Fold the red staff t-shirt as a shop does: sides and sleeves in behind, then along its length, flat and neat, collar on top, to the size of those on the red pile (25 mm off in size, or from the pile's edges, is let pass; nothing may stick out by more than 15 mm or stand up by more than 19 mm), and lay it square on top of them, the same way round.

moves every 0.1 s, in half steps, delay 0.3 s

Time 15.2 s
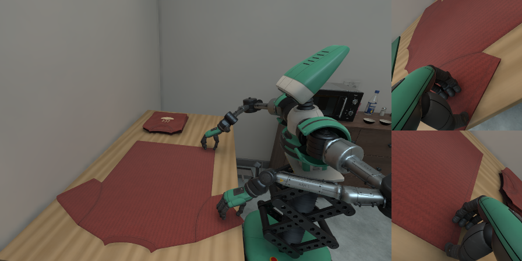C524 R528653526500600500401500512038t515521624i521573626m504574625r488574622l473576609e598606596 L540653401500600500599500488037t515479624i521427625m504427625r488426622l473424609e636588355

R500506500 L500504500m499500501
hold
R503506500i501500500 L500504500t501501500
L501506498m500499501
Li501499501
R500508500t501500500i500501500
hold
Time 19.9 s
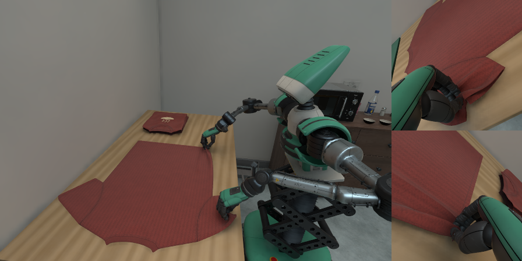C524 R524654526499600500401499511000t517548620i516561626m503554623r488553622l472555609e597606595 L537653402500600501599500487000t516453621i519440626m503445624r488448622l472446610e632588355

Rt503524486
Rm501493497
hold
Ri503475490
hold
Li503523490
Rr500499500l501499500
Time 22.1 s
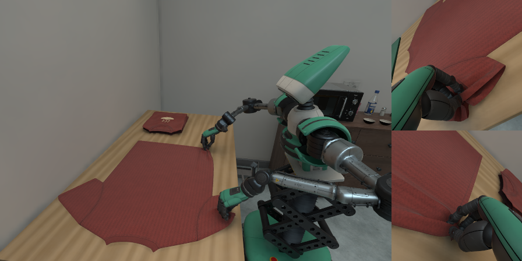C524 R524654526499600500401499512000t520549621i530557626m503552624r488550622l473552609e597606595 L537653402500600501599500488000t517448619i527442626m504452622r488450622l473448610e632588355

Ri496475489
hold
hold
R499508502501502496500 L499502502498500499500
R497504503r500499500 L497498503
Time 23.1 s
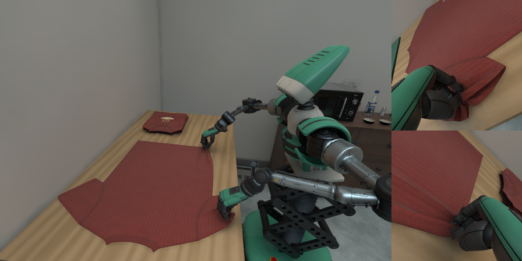C524 R524653526500600500401500512000t517550621i522560627m503553624r488549622l473551609e596606595 L537652402500600500599500488000t517447619i527442626m505452623r488451622l473449610e632588355

R492484501 L479462503
R492482501 L473458503
R492482501 L472456505
R490482502 L469454505
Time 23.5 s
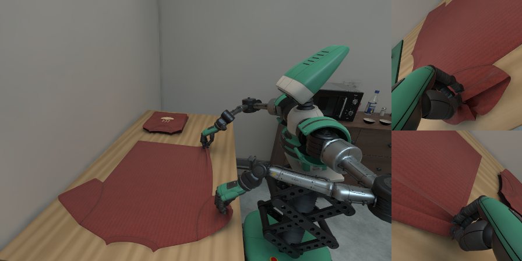C524 R523651526501600500401501512000t518549621i522561627m504553625r488549622l473551609e596605595 L533646402500600500599500488000t517447619i527442626m505452623r488451622l473449610e630588355

R490482502 L468454504
R487482502 L464454505
R487482502 L462454504
R487484502 L459454504
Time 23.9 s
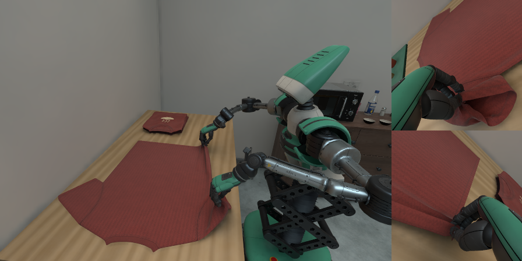C524 R521648526501600500401501512000t518549621i522561627m504553625r488549622l473551609e595604594 L528637403500600500599500488000t517447619i527442626m505452623r488451622l473449610e624588354

R486484501 L458456506499500502500
R485484502 L457460507
R485486502 L452464506
R485488502 L452468506
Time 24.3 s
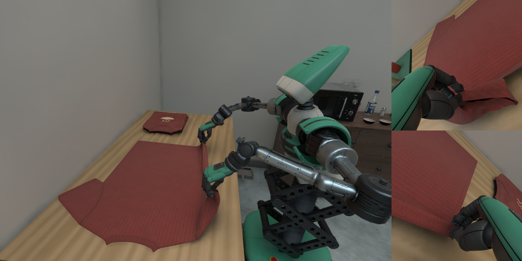C524 R519644527501600500401501512000t518549621i522561627m504553625r488549622l473551609e593603593 L520628404500600500599500488000t517447619i527442626m505452623r488451622l473449610e615588355

R485490502 L452470506
R485490502 L451476508
R485492502 L449480506
R483492501 L449486506
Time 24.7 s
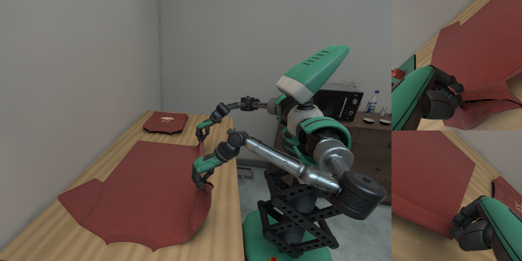C524 R515641527501600500401501512000t518549621i521561627m504553625r488549622l473551609e592602592 L510620405500600500599500488000t517447619i527442626m505452623r488451622l473449610e605587357

R485494502 L452490506
R490496502 L469496505e473492513
L487498502
hold
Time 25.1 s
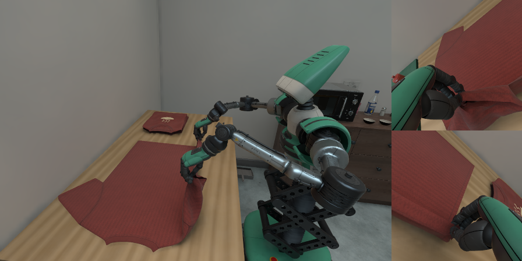C524 R512640528501600500401501512000t518549621i521561627m504553625r488549622l473551609e590602591 L500616406500600500599500488000t517447619i527442626m505452623r488451622l473449610e595587361

hold
hold
hold
R500500500
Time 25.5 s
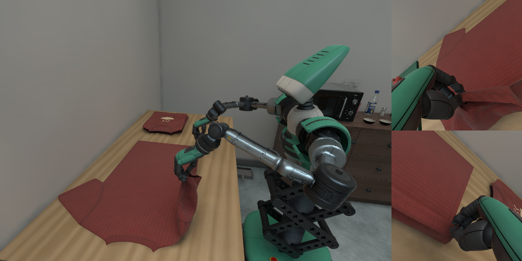C524 R511639528501600500401501512000t518549621i521561627m504553625r488549622l473551609e590602590 L496616407500600500599500488000t517447619i527442626m505452623r488451622l473449610e592586362

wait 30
L497498500
R493496499500500497500 L479498503500502500500
R486494501498500493500 L461496505
R480496501498500490500 L450502509
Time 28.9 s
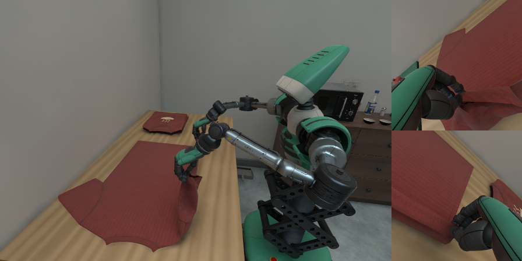C524 R511639528501600500401501512000t518549621i521561627m504553625r488549622l473551609e590602590 L496616407500600500599500488000t517447619i527442626m505452623r488451622l473449610e592586362

R482502503498500490500 L448510508
R483504501498500490500 L451518508
R482504503499500492500 L452522506
R483506501499500492500 L452526506
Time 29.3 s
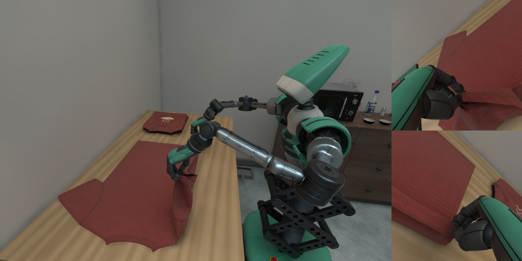C524 R508639528506600499401506512000t518549621i521561627m504553625r488549622l473551609e588601589 L488616408500600500599500487000t517447619i527442626m505452623r488451622l473449610e586586365

R483508504499500492500e485492487 L452530506e468500525
R485510502498500490500 L455534506
R485510502498500490500 L455536506
R485510502498500490500 L458538506502500501500
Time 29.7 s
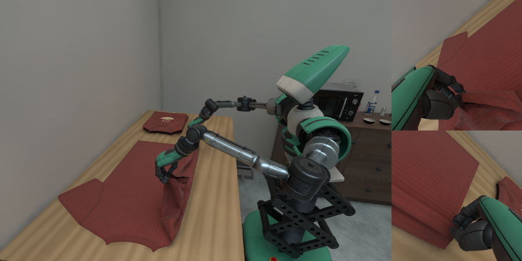C524 R505640528513599499402513512000t518549621i521561627m504553625r488549622l473551609e585601586 L478621409501600500599499487000t517447619i527442626m505452623r488451622l473449610e579586371

R485512502498500490500 L461540505
R487514502498502490500 L464542505
R489514501499500492500 L465544504
R489516501501500490500 L468544504
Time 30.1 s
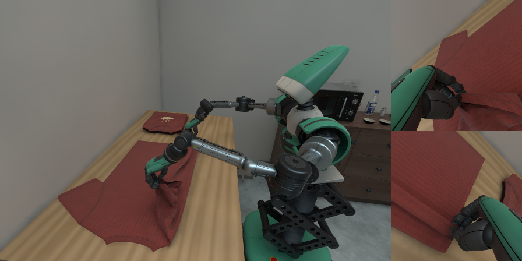C524 R502643529520598497403520512000t518549621i521561627m504553625r488549622l473551609e582600583 L469629410501600500599499487000t517447619i527442626m505452623r488451622l473449610e572588376

R489516501501500490500 L470542503
R490514502498500490500 L473540503
R490512502498500490500 L476538503
R493512502498500490500 L480534504
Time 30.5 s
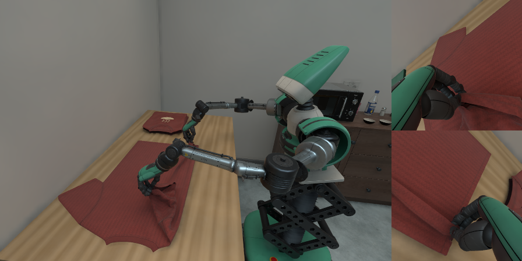C524 R499646529527596497405527512000t518549621i521561627m504553625r488549622l473551609e579601579 L462638411501600500599499487000t517447619i527442626m505452623r488451622l473449610e567591382

R492512501499500492500 L482530503
R494512500499500492500 L486526501
R496510499498500490500 L489522504
R497506500499500489500 L493516502
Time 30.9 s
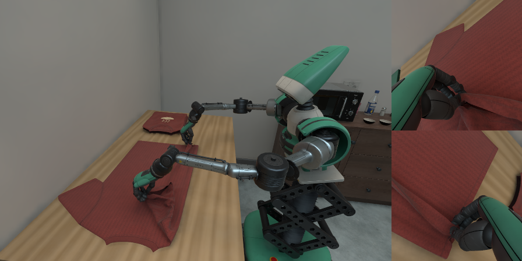C524 R498649529534594496407534512000t518549621i521561627m504553625r488549622l473551609e577601575 L457646411501600500599499487000t517447620i527442626m505452623r488451622l473449610e563594388

R497504500499500492500 L496510502
R499502502500500494500 L498504499
hold
L500498500
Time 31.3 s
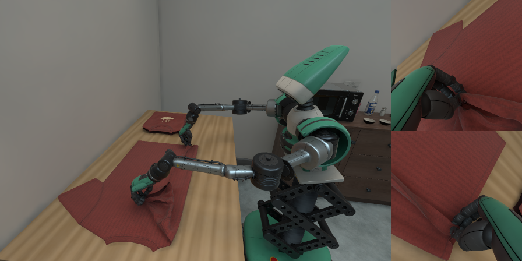C524 R497651529541591495410541512000t518549621i521561627m504553625r488549622l473551609e574601571 L455650412501600500599499487000t517447620i527442626m505452623r488451622l473449610e561596392

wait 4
L502496501
hold
hold
hold
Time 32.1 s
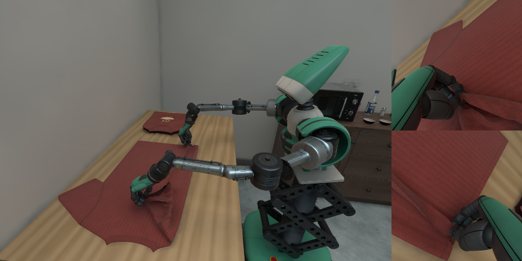C524 R497651529542591495410542511000t518549621i521561627m504553625r488549622l473551609e574601570 L455651412500600500599500487000t517447620i527442626m505452623r488451622l473449610e561597392

R497498500500500506500 L497502500502498504500
R494498500502500513500 L494504500502498507500
R493498502501500517500 L492504501502498507500
R494500500501500517500 L492502501502500507500t502479487
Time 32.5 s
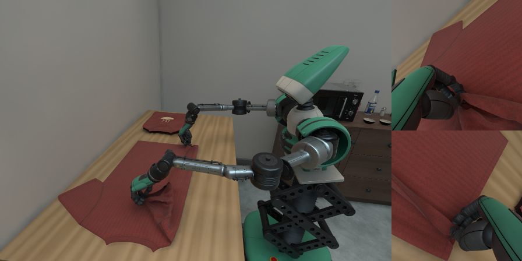C524 R497651529542591495410542511000t518549621i521561627m504553625r488549622l473551609e574601570 L455650412500600500599500487000t517447620i527442626m505452623r488451622l473449610e561597392

R494500500502500515500t500517491i499478491m500494496r500502500l500502500 L492500501500500506500t501487492i493518492m500501499r499498500l500498500
R494500500501500514500t498501500i499488496m500500499r499506500l499506500 L494500500500500506500t499503501i494510497m499495502r499495500l500495500
R494498500502500513500t497487503i499497498m500505500r500508500l501506500 L494500500t498517505i494500499m499490503r500492500l499490500
R494498500502500513500t496487503i498495498m500504500r500507500l500506500 L494500500500500503500t498517505i496502499l500495500
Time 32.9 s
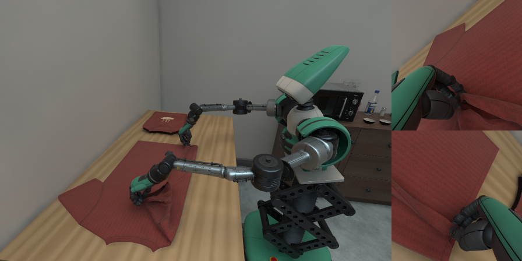C524 R495651530531595496406531512000t518549621i521561627m504553625r488549622l473551609e576602573 L453651412495600501599505488000t517447620i527442626m505452623r488451622l473449610e561598391

R494498500502500513500t496482503i499500498m500508500r500508500l500507500 L494498500502500504500t499524505i496498498m500487503r500492500l500494500e499494502
R496500502501500511500t497490501i500501499m500503500r500504500l499505500 L494500500500500506500t499513502i498500499m500494501r500497500l500498500
R496498502502500513500t499493500i500506500m500505500r500506500l500507500 L494498500t500508500i499494500m500494500r500494500l500493500
R496500499502500513500t500499500i500503501m500502501r500503500l500504500 L496500502500500503500t500501500i500497501m500498500r500497500l500496500
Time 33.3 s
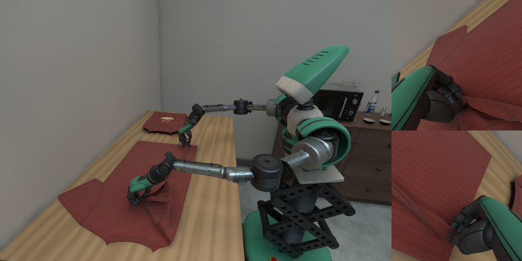C524 R493651530522597497403522512004t516538624i521558625m504557625r488557622l473558609e577603575 L451651412493600501599507488003t515461624i522442625m504443625r488443622l472441609e561598392

R494500500501500514500t501497500i500506500m500505500r500506500l500506500 L494500500500498503500t500502500i501494501m500495500r500494500l500493500
R496500502499500513500t501498500i500503500m500503500r500503500l500503500 L494500500500500503500t500501500i500497500m500498500r500497500l500497500
R496498502501500511500t501496500i500505500m500505500r500505500l500505500 L496498502500500503500t500504500i500495500m500495500r500495500l500495500
R494498500502500513500t500498500i500502500m500502500r500502500l500502500e505496510 L496498502500500506500t500501500i500498500m500499500r500498500l500499500
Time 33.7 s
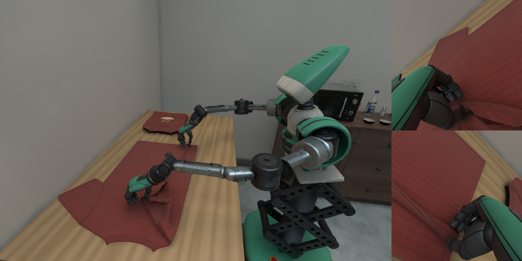C524 R492651530514599499402514512017t514530624i521562626m504563625r488563622l472565609e579604577 L450651412490599502599510488018t515470624i521438625m504437625r487437622l472435610e561597392

R494498500502500513500t500495500i500505500m500505500r500505500l500505500 L494500500t500505500i500495500m500495500r500495500l500495500
R494498500501500511500t500498500i500502500m500502500r500502500l500502500 L494500500502500504500t500502500i500498500m500498500r500498500l500498500
R490498499501500508500t500496500i500504500m500504500r500503500l500504500 L490496502502500507500t500504500i500496500m500496500r500496500l500496500
R485498502m500502500r500502500 L489496504501500508500i500499500m500499500r500499500
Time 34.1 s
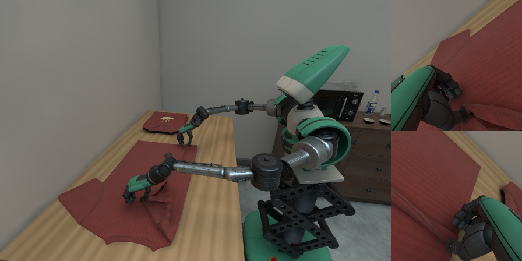C524 R490651530505600500401505512025t515527624i521567625m504567625r488568622l472569609e580604580 L449651412487599502598513488025t515473624i521433626m504433625r487433622l472431610e561598392

R482498503m500502500r500502500 L486496504501500508500t500503500i500498500m500497500r500498500l500497500
R480496501t500498500i500502500m500502500r500502500l500502500 L486496504502500510500
R480496504 L487496502501500511500i500498500r500498500
R482492503m500501500 L487492502501500511500
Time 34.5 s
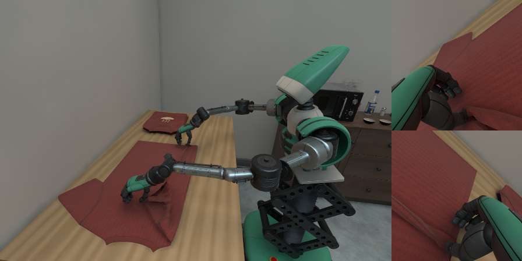C524 R488651530500600500401500513033t515523624i521571625m504571625r488571622l472573609e581604580 L447651413483598502598517488032t514477624i521430626m504430625r487429622l472427610e561598393

R483478501 L490478502501500508500
R483462501 L495464503502500507500
R485452502500500500500 L497454503501500508500
R486452501 L498454506501500508500
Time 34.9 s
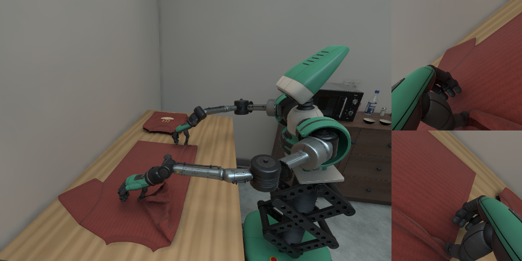C524 R484650531500600500401500513036t515522624i521572625m504573625r488573622l472575609e579604577 L443650414476597503596524488035t514478624i521428626m504428625r487427622l472426610e561599393

R485452502 L496454505502500507500
R483454504 L496454505502500507500
R485454502 L496454505502500507500
R486454501 L497458503500500506500
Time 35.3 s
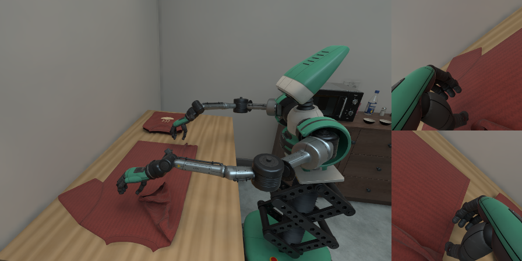C524 R480641531500600500401500513036t515522624i521572625m504573625r488573622l472575609e577600575 L442641414471596504595530488035t514478624i521428626m504428625r487427622l472426610e562597391

R492470501 L499474502
L499488502500500503500
Le500492497
Re500492503
